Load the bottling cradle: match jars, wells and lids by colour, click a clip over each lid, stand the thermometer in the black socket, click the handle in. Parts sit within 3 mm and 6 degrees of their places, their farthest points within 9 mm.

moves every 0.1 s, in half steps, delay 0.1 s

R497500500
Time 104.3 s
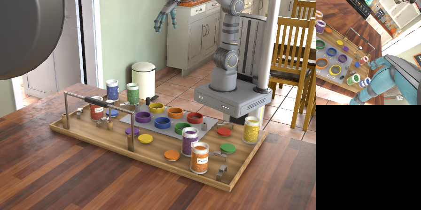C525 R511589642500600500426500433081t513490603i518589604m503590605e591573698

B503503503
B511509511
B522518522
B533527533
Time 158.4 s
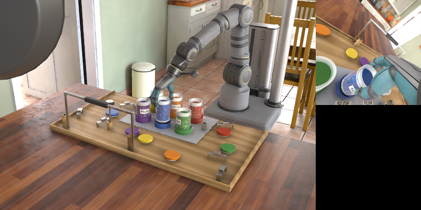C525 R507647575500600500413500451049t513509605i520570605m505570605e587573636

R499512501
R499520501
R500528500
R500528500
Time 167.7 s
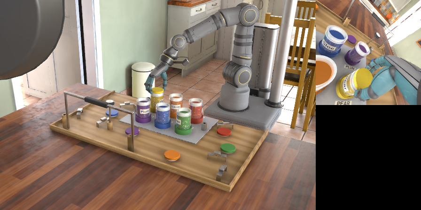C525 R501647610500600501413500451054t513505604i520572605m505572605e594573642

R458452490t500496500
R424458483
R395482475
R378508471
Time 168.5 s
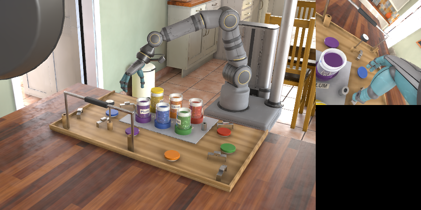C525 R475644604501600501413501451066t513500604i520578605m505579605e572576633

R391574476
R406584478
R431582485
R458572490
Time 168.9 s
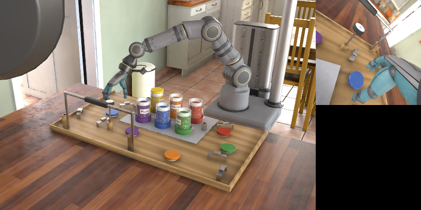C525 R458656600501600501413501451066t513500604i520578605m505579605e555585627

R479546495
R493524498
hold
hold
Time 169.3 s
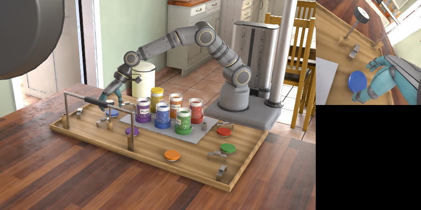C525 R454663599500600501413501451066t513500604i520578605m505579605e548591626

hold
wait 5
R501512499
R500526497t500503500i500497500m500497500
R501534499t500504500i500498500m500498500
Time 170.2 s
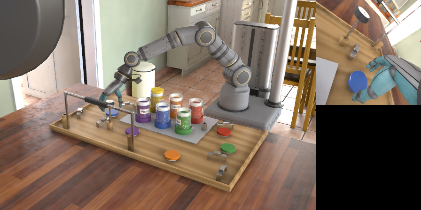C525 R454663599500600500413500451066t513500604i520578605m505579605e548591626

R500532500t500510501i500495501m500495500
R500522500t500503500i500498500m500499500
Rt500499500i500500499
Ri500501500
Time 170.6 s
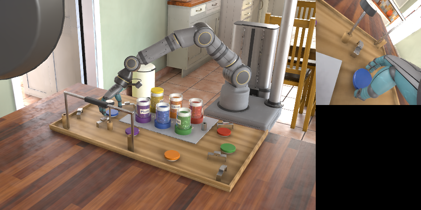C525 R454668599500600501413500451056t513506605i520575606m505575605e547592626

Rt500501500i500498500m500497500
Rt500503500i500494500m500495500
Ri500495500m500495500
Rt500503500i500495500m500495500
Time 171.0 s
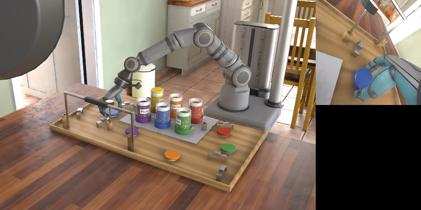C525 R454669599500600501413500451054t513506605i520572605m505573605e547592626

Rt500503500i500495500m500495500
Rt500499500i500498500m500495500
Rt500503500m500499500
Rt500512499i499496500m500497499
R500500500t501519498i499493499m500494498
